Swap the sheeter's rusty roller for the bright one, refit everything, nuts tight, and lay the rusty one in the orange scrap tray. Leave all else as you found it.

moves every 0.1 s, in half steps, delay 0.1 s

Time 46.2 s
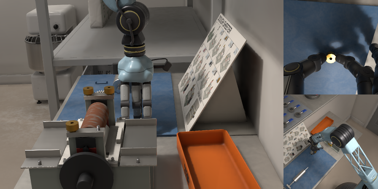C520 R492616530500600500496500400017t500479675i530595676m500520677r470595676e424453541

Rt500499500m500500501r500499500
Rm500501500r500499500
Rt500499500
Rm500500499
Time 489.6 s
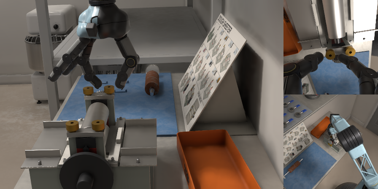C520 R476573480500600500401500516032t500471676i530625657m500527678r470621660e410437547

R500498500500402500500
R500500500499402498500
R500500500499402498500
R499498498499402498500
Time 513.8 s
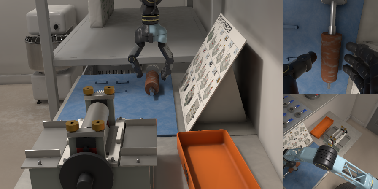C520 R505609602499600500600501496064t500455676i530542678m500542678r470542678e423461583

R500520497
R499508498
hold
R500500500
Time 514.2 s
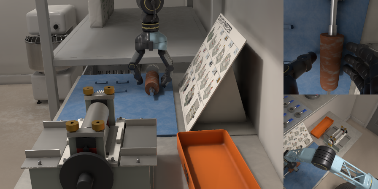C520 R505615601500600500600500496064t500455676i530542678m500542678r470542678e425464583

Rt500502500i500498500m500498500r500498500
Rt500505500i500495500m500495500r500495500
hold
Rt500505500i500494500m500495500r500494500
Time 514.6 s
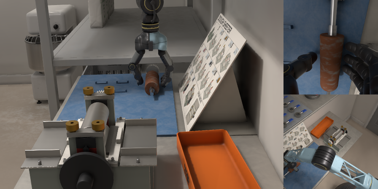C520 R505615601500600500600500496059t500457676i530540678m500540678r470540678e425464583

Rt500505500i500494500m500495500r500494500
Rt500505500i500494500m500495500r500494500
Rt500505500i500494500m500495500r500494500
Rt500505500i500499500m500495500r500499500
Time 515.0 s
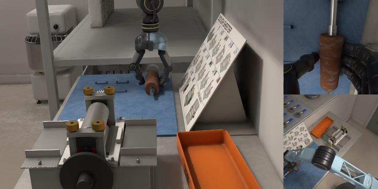C520 R505615601500600500600500496049t500462676i530534679m500534678r470534679e425464583

Rt500499500m500499500
Rt500510498i500493498m500495499r500493498
Rt500520494i500487497m500489497r500487497
Rt500529490i500483495m500484495r500483495
hold
Rt500528490i500483495m500484496r500483495
hold
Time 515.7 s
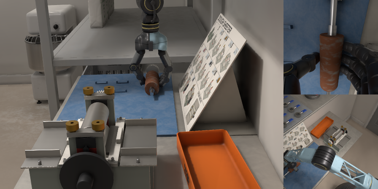C520 R505615601500600500600500495043t500465675i530532678m500532678r470532678e425464583

hold
R499490498
R499480498
R500460500
R499442496
R498422478500500497500
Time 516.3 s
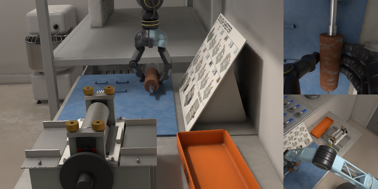C520 R505610601500600500600500496043t500465675i530532678m500532678r470532678e424462583

R498416456499498496500
R497424420499498493500
R493442393499498493500e472448446
R492454375501496494500e476454438
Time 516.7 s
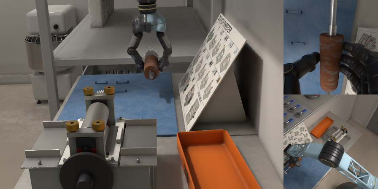C520 R505596589504600500600496497043t500465675i530532678m500532678r470532678e417451577

R490458372499496493500e477458434
R491460371499498493500e478460431
R491462371499498493500
R493462373498498494500
